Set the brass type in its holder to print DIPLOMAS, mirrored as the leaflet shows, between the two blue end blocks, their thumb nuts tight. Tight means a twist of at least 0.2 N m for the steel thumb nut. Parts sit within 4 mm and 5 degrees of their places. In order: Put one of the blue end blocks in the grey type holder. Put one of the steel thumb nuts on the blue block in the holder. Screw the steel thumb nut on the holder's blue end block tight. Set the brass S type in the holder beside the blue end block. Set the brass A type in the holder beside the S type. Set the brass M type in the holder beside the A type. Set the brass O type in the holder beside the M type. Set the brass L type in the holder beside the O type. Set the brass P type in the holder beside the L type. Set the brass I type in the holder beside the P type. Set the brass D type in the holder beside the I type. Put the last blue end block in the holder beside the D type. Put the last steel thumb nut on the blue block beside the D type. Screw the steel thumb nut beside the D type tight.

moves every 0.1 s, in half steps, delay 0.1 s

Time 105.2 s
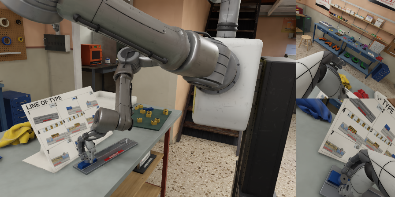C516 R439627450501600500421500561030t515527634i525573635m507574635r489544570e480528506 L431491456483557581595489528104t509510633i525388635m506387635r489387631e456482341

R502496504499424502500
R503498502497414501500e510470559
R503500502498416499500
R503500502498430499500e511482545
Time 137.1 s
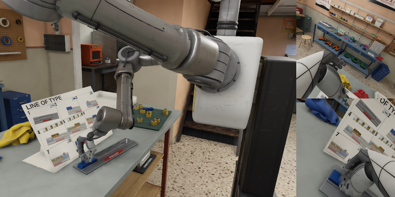C516 R439627450500600499422501562016t516535634i526565635m507569635r489546560e481529507 L431491456483557581595489528104t509510633i525388635m506387635r489387631e456481341

R503498502502524501500t503533486
Rt503533486i497485494
Rt503533486m499481491
R505498503t503533486
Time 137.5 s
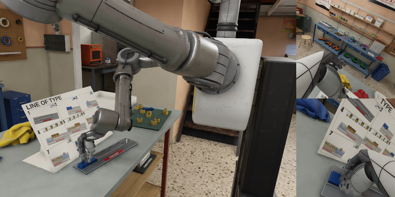C516 R439627450500600500428500570016t516534634i527565635m508569635r489546560e480529504 L431491456483557581595489528104t509510633i525388635m506387635r489387631e456482341

Rt503533486
Rt501517494i498492497m499490496
Rt500501500i499500500m499500500
Rt500499500i500501500
Rm500501500
Rt500500499i500500499
Rt500499500i500500499m500501500
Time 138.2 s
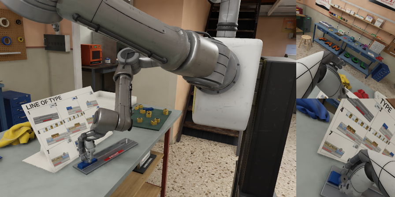C516 R439627450500600500429500570021t516532634i527568635m507571636r489546560e480529504 L431491456483557581595489528104t509510633i525388635m506387635r489387631e456482341

Rt499495500i499504500m500504500r500500501
Rt499494500i499507500m500506499r500498505
Rt499496500i499507500m500503499r500497507
Rt500499500i499503500m499500500r500497507
R502500501500490500500m500498500r500499506
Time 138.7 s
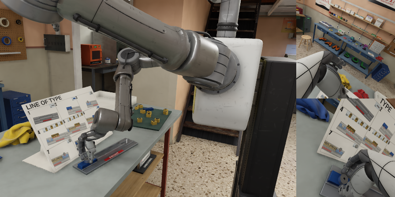C516 R440627450500600500429500570032t515527634i526575635m507576635r489544566e480529505 L431491456483557581595489528104t509510633i525388635m506387635r489387631e456482341

R502500501500470500500i500499500
R503500502500454500500m500499500
R503498502500448500500r500500501e504480533
R503496502500458500500
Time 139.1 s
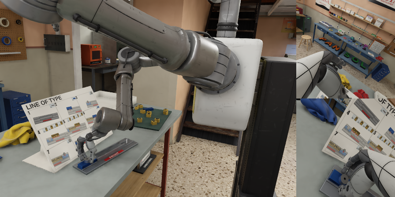C516 R440627450500600500414500551031t515527634i526574635m507574635r489543570e481527509 L431491456483557581595489528104t509510633i525388635m506387635r489387631e456481341

R502496501497478501500
R502498501
hold
hold
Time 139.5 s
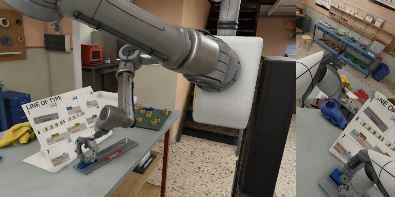C516 R439627450500600499408500538030t515527634i526574635m507574635r489543571e481526512 L431491456483557581595489528104t509510633i525388635m506387635r489387631e456481341

hold
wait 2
Rt500501500i500499500m500499500
Rt501504500i500496500m500495500
Rt501507500i500493500m500492500
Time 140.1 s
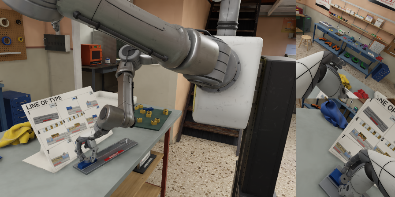C516 R439627450500600499408501539028t515528634i526573635m507572635r489543571e481526512 L431491456483557581595489528104t509510633i525388635m506387635r489387631e456481341

Rt502510500i500490500
Rt500502500i500501500m500498500
R504498500t501511497i499495498m500495498r500501499
Rt502524491i498489495m499489494r500500497
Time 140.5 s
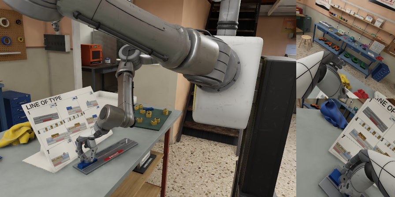C516 R440627450500600499408500539021t515532634i526569635m507569636r489543571e481526512 L431491457483557581595489528104t509510633i525388635m506387635r489387631e456481341

Rt503533486i497484494m499483491r500500497
R502498501500502500500t503531487r500500497
R502496501500510500500t503532487i497484495m500483493r500500497
R502496501500522500500t503532487i498484495r500500497e497508482
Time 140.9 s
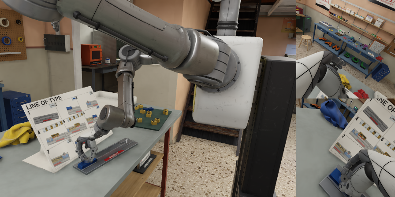C516 R440627450500600499409501541017t516534634i525568634m507568635r489543567e481526511 L431491456483557581595489528104t509510633i525388635m506387635r489387631e456481341

R503496502502536501500t503532486r500500497
R503498502502546501500t503532486i498485495m498482492r500501497
R503498502500542500500t503532486i497486495r500501497e496514470
R505498503500532500500t503532486m498481491
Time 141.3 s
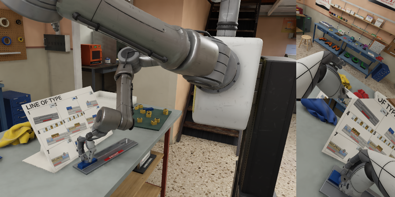C516 R439627449500600499424500564016t516535634i526565634m507569636r489544563e480529506 L431491456483557581595489528104t509510633i525388635m506387635r489387631e456481341

R506498506501518498500t503531487i497488496r500501498
Rt503531487
Rt503531487r500502499
Rt503531486
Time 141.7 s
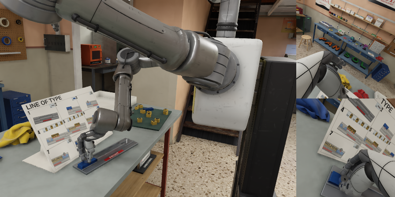C516 R439627449500600500428500570017t516534634i526565635m507569636r489547561e480529504 L431491456483557581595489528104t509510633i525388635m506387635r489387631e456481341

Rt502524491i498491497m499485493
Rt500508498i499497499m500494498r500499500
Rt500499500i500501500m500500501
Rm500501500
hold
Rt500500499i499500500
Rt500498500i499502500m500503500
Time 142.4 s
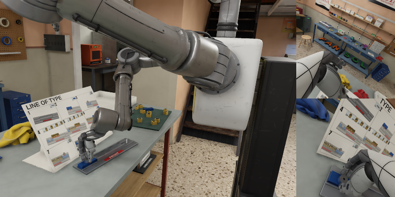C516 R440627450500600500429500570021t515532634i526568635m507570636r489545561e480529504 L431491457483557581595489528104t509510633i525388635m506387635r489387631e456482341

Rt499495500i499505500m500504500r500499503
Rt499495500i499506499r500499506
Rt500497500r500499506
Ri500502500r500499506
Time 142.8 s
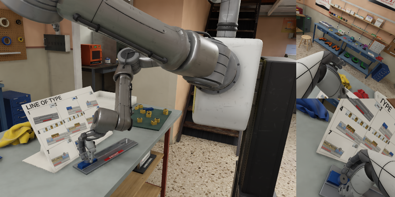C516 R440627450501600500429501570031t515527634i525574635m507574636r489544566e480529505 L431491457483557581595489528104t509510633i525388635m506387635r489387631e456482341

Rt500501501i500500501r500499505
hold
Rt500501500m500499499
Rr500500501
hold
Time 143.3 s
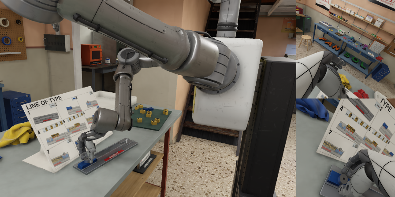C516 R440627450501600500429501570030t515528634i525574636m507573635r489543571e480529504 L431491456483557581595489528104t509510633i525388635m506387635r489387631e456482341

R502492501499494502500
R502486501499486502500
R503476502500476500500
R503468502500466500500
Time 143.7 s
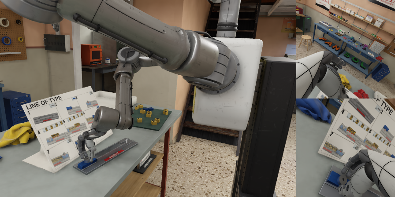C516 R440624450500600500422500563029t515528634i525574636m507573635r489543571e480527507 L431491456483557581595489528104t509510633i525388635m506387635r489387631e456482341

R502462501500460500500
R503464499500462500500e503462527
R503472499500470500500e502470520
R503482502499482502500e503482515
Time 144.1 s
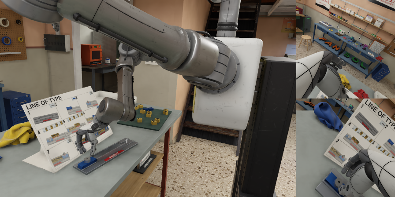C516 R440618450500600501409500541030t515528634i525574636m507573635r489543571e481519512 L431490457483557581595489528104t509510633i525388635m506387635r489387631e456481341

R503490502497492501500e501494510
R502494501498498499500
hold
R502498501
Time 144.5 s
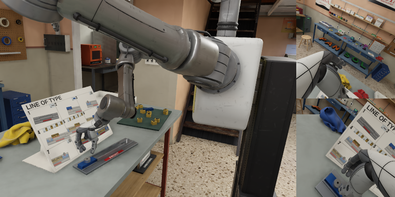C516 R440617450500600500407500537030t515528634i525574636m507573635r489543571e481517514 L431491456483557581595489528104t509510633i525388635m506387635r489387631e456481341

hold
Rt499496501i500505501m499496498
Rt497485502i497518502m498483485
Rt495473501i496530501m499475466
Rt495470499i494527499m501481455
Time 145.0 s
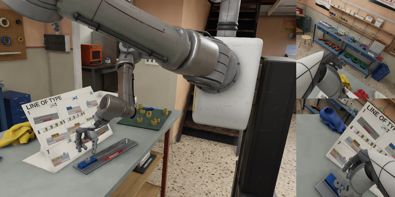C516 R440617450500600500407500537045t512513636i523593638m505555617r489543571e481517514 L431491456483557581595489528104t509510633i525388635m506387635r489387631e456481341

Rt497477497i494519496m501492464
Ri495509497m501498484
Rm500499494
Rm500500497
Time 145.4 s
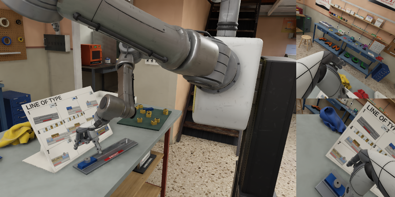C516 R440617450500600500407500537072t509491633i516611635m507546583r489543571e481517514 L431491456483557581595489528104t509510633i525388635m506387635r489387631e456481341

R505498503500498500500t501503501i500498501
R511496513501494503500t501507501i500493501
R518496529502488508500t502510501i500490501
R532494553504478514500t502511500i500490500e514492556
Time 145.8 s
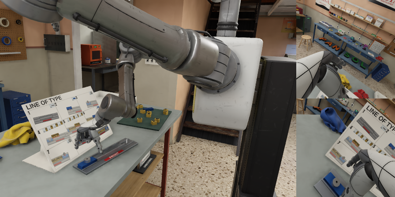C516 R441616453498600501406498533062t510498634i516604636m506547580r489543571e482517517 L431491456483557581595489528104t509510633i525388635m506387635r489387631e456481341

R546494577507470516500t502509500i500491500e524486578
R559492598510462519500t502509500i500490500e537484600
R568492611512456519500t502509500i500490500e564512634 Le497504501
R574492616513452517500t502510500i500489500e597544664
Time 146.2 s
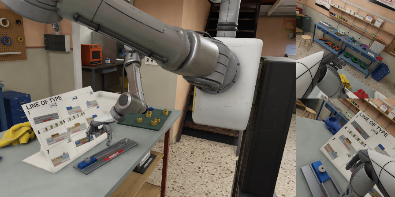C516 R451614472484599505402483507043t512510634i516591636m506547580r489543571e490515538 L431490456483557581595489528104t509510633i525388635m506387635r489387631e456481341

R575496619516452516500t502509500i500490500e629554673
R572498620518454513500t502509500i500495500e653542664
R569496620518454508500t501507500i500495500e665520639
R569496620519454506500t499500499i500495499e665488614
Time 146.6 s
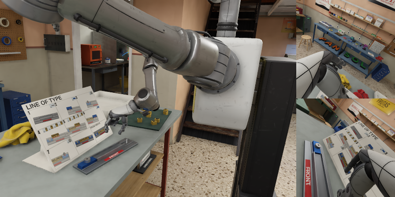C516 R465613497472595510407476471028t514521634i516582636m506547580r489543571e519523571 L431491457483557581595489528104t509510633i525388635m506387635r489387631e456482341

R570498619519454504500t500510498i501483497m500500497r500501498e665468590
R568500618519454499500t500499500i500499500m500501500r500501500e659460568
R566500618521454496500t500503500i500499500m500500501
R566500618520454493500t499497501i499507501r500499501
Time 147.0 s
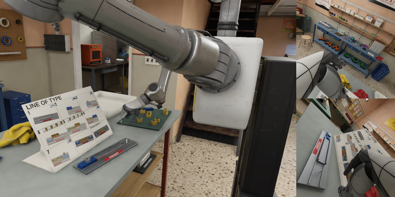C516 R478613521466593514423481439022t514523634i517576635m507547580r489544571e551515587 L431490457483557581595489528104t509510633i525388635m506387635r489387631e456481341

R567502617520456489500
R562504612520460486500
R558502605516464484500e619526502
R558502607515464481500
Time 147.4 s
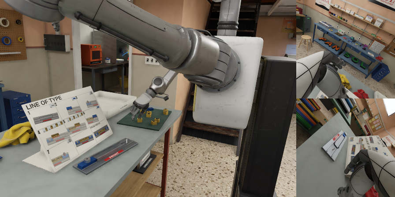C516 R491614545469594517444497417024t514522634i516579635m507547580r489543571e580516590 L431491457483557581595489528104t509510633i525388635m506387635r489387631e456482341

R559500610516460479500
R560502616516458477500
R562504617515456474500
R562504617512456470500
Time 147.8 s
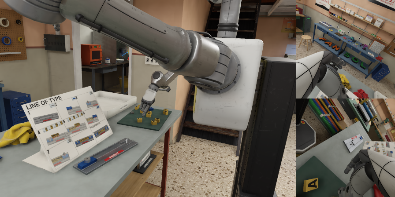C516 R504614569478596519472513405024t514522634i516579635m507547580r489543571e588513589 L431490457483557581595489528104t509510633i525388635m506387635r489387631e456482341

R562506617513456466500
R561508618510456462500
R561508618508458458500
R560508616506458457500
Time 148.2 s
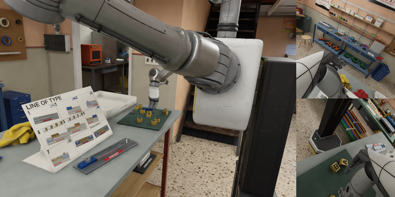C516 R517616594495598521508521403024t514522634i516579635m507547580r489543571e582515590 L431490457483557580595489528104t509510633i525388635m506387635r489387631e456482341

R559510615503458455500e417538503
R560512613500458452500e404548498
R555514610498460451500e390558490
R549516595498466455500e394566483
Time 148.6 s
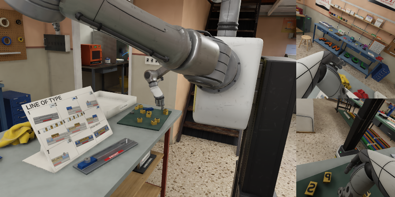C516 R531620618519596521543512410024t514522634i516579635m507547580r489543571e565524589 L431491457483557580595489528104t509510633i525388635m506387635r489387631e456482341

R537514577498472464500
R527516550499480474500
R514514524502488485500
R507506508
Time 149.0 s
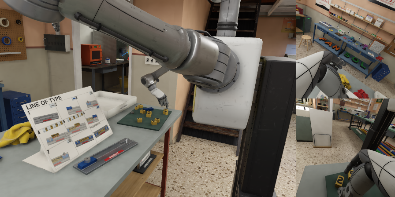C516 R537623630533592522557500418024t514522634i516579635m507547580r489543571e552536585 L431491457483557580595489528104t509510633i525388635m506387635r489387631e456482341

R503500499502498497500
hold
hold
R499498497503500499500
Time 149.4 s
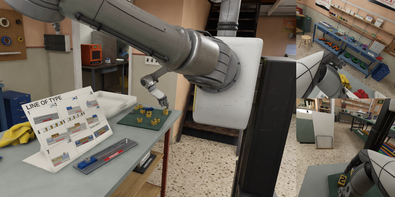C516 R537624630534591523557499418024t514522634i516579635m507547580r489543571e551537585 L431490457483557581595489528104t509510633i525388635m506387635r489387631e456482341

hold
hold
R507498495
R512502491
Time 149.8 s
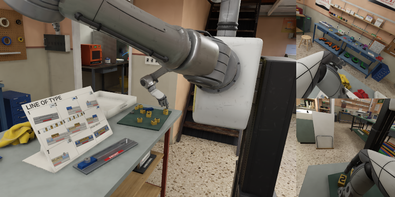C516 R537624630534591524557500418024t514522634i516579635m507547580r489543571e551537585 L431491457483557580595489528104t509510633i525388635m506387635r489387631e456482341

R515510490
R514516492
R508518493
R503516495
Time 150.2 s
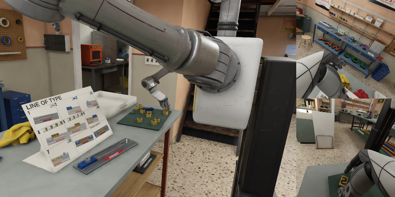C516 R539627629534591524557500418024t514522634i516579635m507547580r489543571e552538585 L431490457483557580595489528104t509510633i525388635m506387635r489387631e456482341

R502508497
hold
hold
hold
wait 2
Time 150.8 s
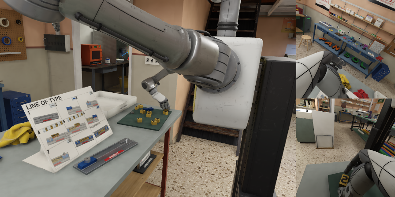C516 R539629629534591524557500418024t514522634i516579635m507547580r489543571e552539585 L431490457483557581595489528104t509510633i525388635m506387635r489387631e456482341

R499496495
hold
hold
hold
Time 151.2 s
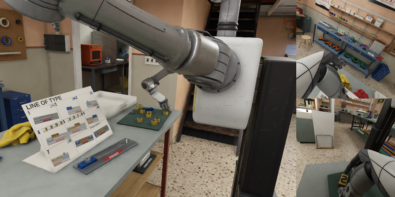C516 R539629629534591524557500418024t514522634i516579635m507547580r489543571e552539585 L431491457483557580595489528104t509510633i525388635m506387635r489387631e456482341

Rt501505500i500498500
Rt501506500i500494500
Rt501506500i500491500
Rt501505500i500496500
Rt501504500i500496500
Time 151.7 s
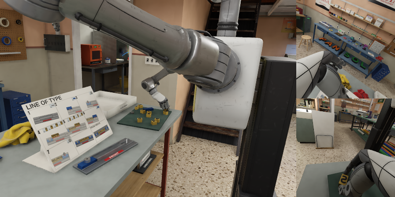C516 R539629629534591524557500418015t515528634i516573635m507547580r489543571e552539585 L431491457483557580595489528104t509510633i525388635m506387635r489387631e456482341

Rt500505499i500494499
Rt502518494i503481494m500500497r500501498
Rt503529489i505470488r500500497
R502492497t503529489m500500496r500500497
R502484497t503529490i505471489m500500497r500500497
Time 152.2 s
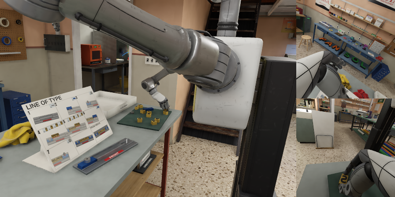C516 R539629629534591524557500418012t515531634i516571635m507547577r489543569e552539585 L431491457483557580595489528104t509510633i525388635m506387635r489387631e456482341

R501470494t502528490m500500497r500500497
R501454491502502501500t502527491i500472489m500500497r500500497
R494446483503506506500t504531488i491471487m500500497r500500497
R484444468505512515500t505533487i494469485m500500497r500501497
